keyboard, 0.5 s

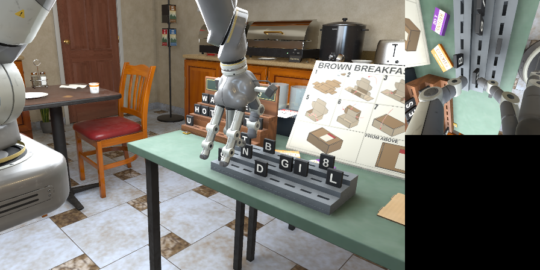R 115 245 801, 23 95 23, -66 33 -67, 21, tips 0 -24 176, 30 122 159, 0 21 179, -30 125 157. Base. Camera 340, 0 29 96, 100 -1 0

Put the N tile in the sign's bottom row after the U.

> a1 f14 x21 thumb 0 5 0 middle 0 -6 0
